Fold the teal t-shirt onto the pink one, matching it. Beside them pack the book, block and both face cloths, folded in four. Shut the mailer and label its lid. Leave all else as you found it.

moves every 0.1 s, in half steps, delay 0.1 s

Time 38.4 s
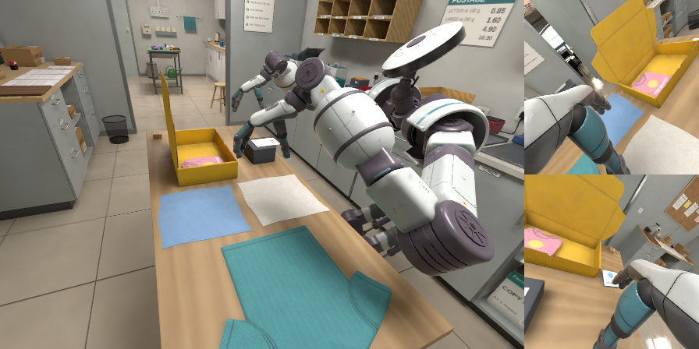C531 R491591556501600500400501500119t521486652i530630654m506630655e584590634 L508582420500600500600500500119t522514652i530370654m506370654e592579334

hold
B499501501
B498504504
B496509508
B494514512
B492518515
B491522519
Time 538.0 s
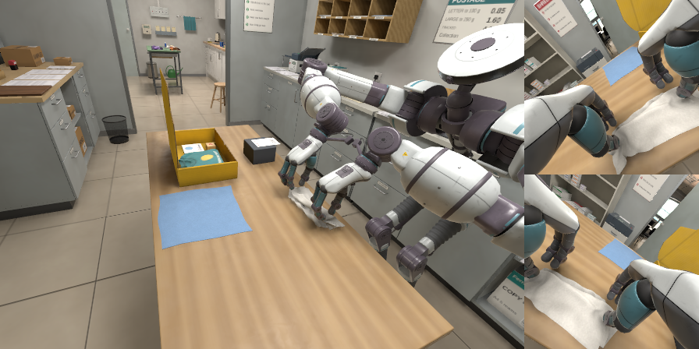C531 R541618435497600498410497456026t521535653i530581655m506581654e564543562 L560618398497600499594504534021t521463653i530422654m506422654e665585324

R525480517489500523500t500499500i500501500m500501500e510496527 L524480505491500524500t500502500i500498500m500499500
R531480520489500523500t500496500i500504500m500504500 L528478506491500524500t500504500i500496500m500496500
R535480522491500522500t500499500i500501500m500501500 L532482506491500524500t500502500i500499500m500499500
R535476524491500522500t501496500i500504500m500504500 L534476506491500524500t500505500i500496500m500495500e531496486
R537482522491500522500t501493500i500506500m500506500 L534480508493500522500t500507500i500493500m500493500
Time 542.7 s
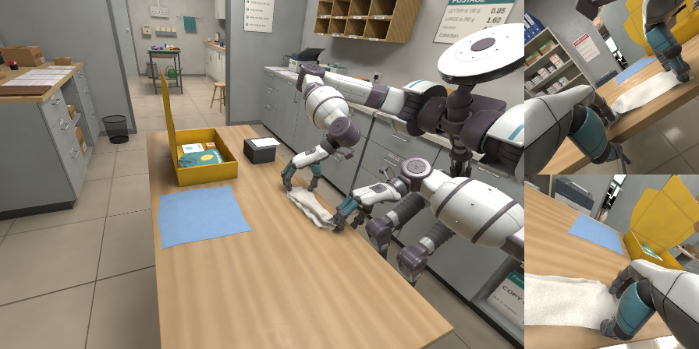C531 R546627441499600500400499504058t521519653i530598654m506597654e561548553 L579630398467593487587536533049t521477653i530407655m506407654e687595318

R492502498t500495500i500507501m500505500 L500502494
R492502498500496500500t500498500i500504500m500501500 L500502496
R492502498500496500500t501494500i500507500m500504500 L500502496
R492502498500494500500t501496500i500505500m500501500 L502502496500498498500
R494502498t500492500i501507500m500504500 L502502494
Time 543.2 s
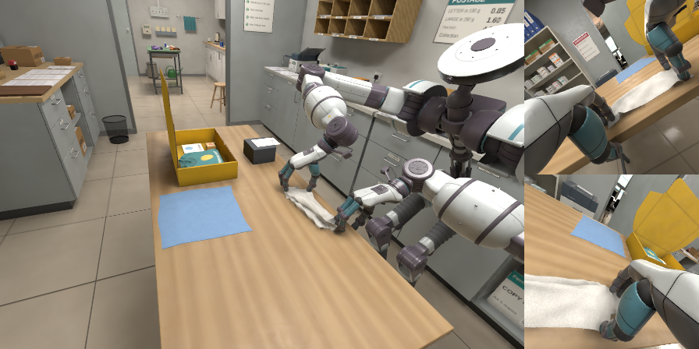C531 R545627441499600500400499500065t521516653i530603655m506601654e561548554 L580630397467594488587535534049t521477653i530408654m506407654e688595318

R494502498498496498500t500496500i500501500m500502500 L500502496500500498500
R494502496498494500500t500494500i500501500m500505500 L500502496
R494500498500496500500i500498499 L500502496
R494500498500496500500t500496500i500502499m500507500e500490500 L502502494
R494502498500496500500t500499500i500501500m500504500e502494502 L502502494e504494498
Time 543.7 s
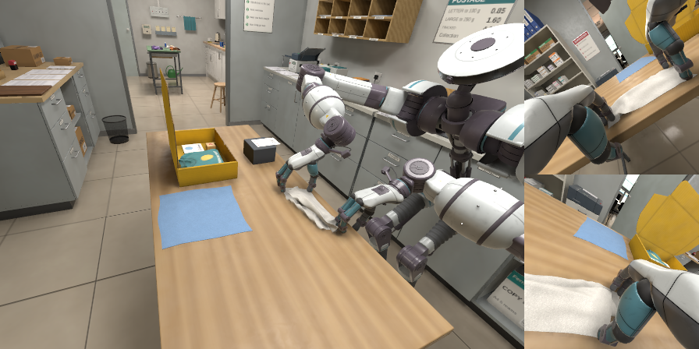C531 R543627440499600500400499495080t521507653i530608655m506607654e561549555 L580630396468594487588534534049t521477653i530407654m506407654e689594317

R494500498500496500500t500497500i500504500m500506500
R494500498500494500500t500499500i500501500m500502500 L500502496
R494502498t500497500i500504500m500503500 L500504496
R494500496500496500500t500499500i500501500m500500501 L502502494
R494500496500496500500t500496500i500504500m500503500 L502502494
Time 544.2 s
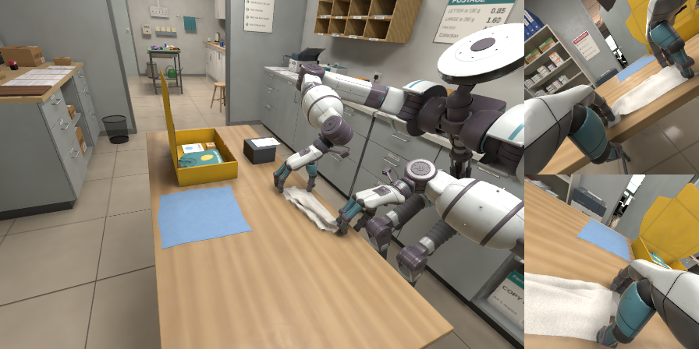C531 R542627440499600500400499491087t522504653i530611654m506613654e562548556 L581630395468594487588534534049t521477653i530408654m506407654e690594317

R494500498500496500500t500499500i500501500m501500500 L500502494i500501501
R494502498500494500500t500497500i500504500m500503500 L500502496
R496502498t500494500i500506500m500506500 L502502496
R498500498498498500500t500492500i500507500m500508500 Li499501500
Rt500493500i500505500 L500504498
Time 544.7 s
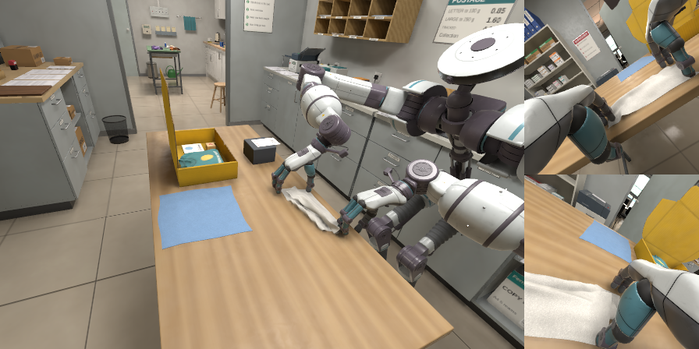C531 R540627439499600500401499486095t521500653i530616654m506616655e562549556 L581629394468594488588534534049t521477653i530407655m506407654e692593316

Rt500497500 Li499502499
Rt500500501
Rt500501500 Li500502499
hold
R498502500t500501500
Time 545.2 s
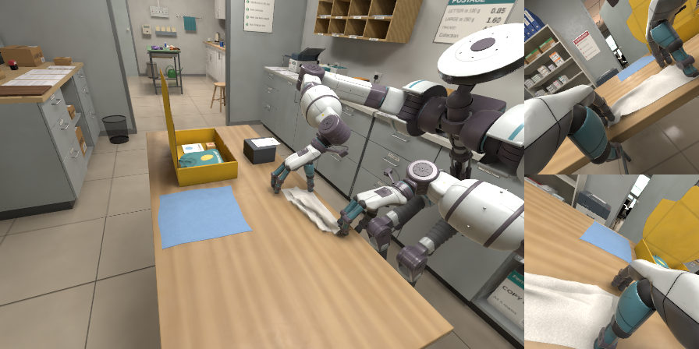C531 R540627438499600499401499486110t521492653i530622654m506622655e562549557 L581630394468594488588535534049t521477653i529407655m506407654e692593316

R498504498t500501500
hold
hold
hold
R500488500500498502500t500502500i500499500m500499500 L500496500500500500500
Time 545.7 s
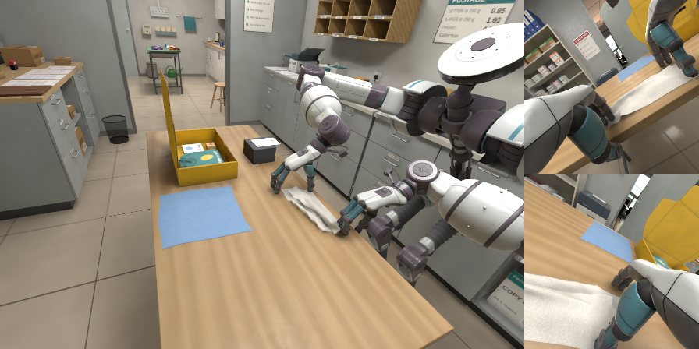C531 R540627438500600499401500486109t521493653i530622654m506623654e562549556 L581630394468594488588534534049t521477653i530407654m506407654e692593316

R502476500500496502500 L500490500500500502500i501503500
R504472498500496500500e504482504 L500486500
R504478498500494500500t500502500i500497500m500498500e504482502 L500488500498500502500i500499500e498492500
R506484498500492504500t500501500i500499500m500499500 L500492502e494498500
R512492499498490508500t500508501i500494501m500497500 Li500498500
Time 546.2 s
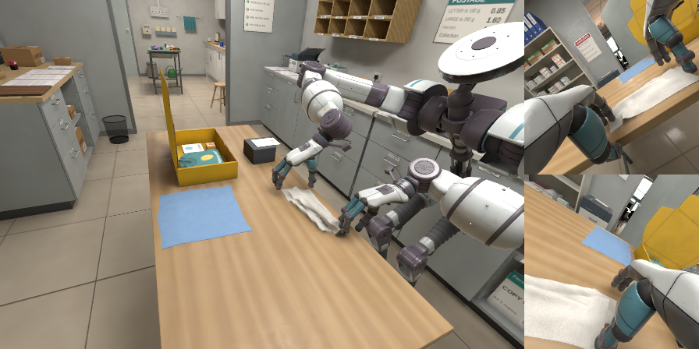C531 R541622438499600500402499482104t521496653i530620654m506621654e563546557 L581627394466593487587536534048t521477653i530409654m506407654e692592316

R516492499495488512500t500502500i500498500m500499500 L496494502
R522494501495488512500t500504500i500495500m500496500 L496494504t500501500i500499500m500499500
R524494501497490510500t500503500i500496500m500495500 L498496506
R526496501497490510500t500504500i500495500m500494500 L498498506502500498500
R528498502497488510500t500504500i500496500m500495500e503500514 L496498504
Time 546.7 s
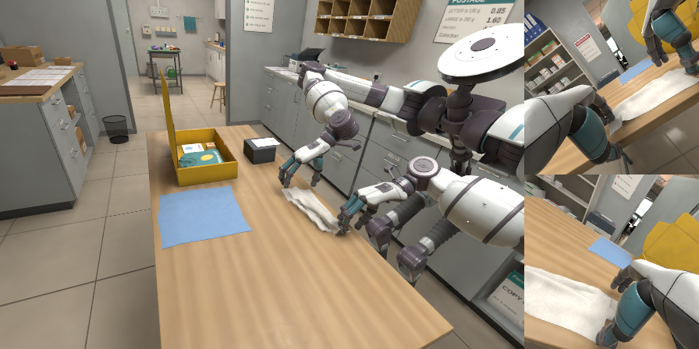C531 R546619438489599496405488472092t521502654i530613655m506616654e564546561 L581626395467593487587536534050t521477653i530407654m506407655e691592316

R528498502495488510500t500503500i500496500m500495500e505498512 L496498506i500499500
R526498501495488510500t500503500i500495500m500495500 L496498506
R526502503497488510500t500505500m500495500 L498502506
R522496503497490512500t500503500i500496500m500495500 L496496504
R522502503497490510500t500504500i500495500m500495500 L498500504
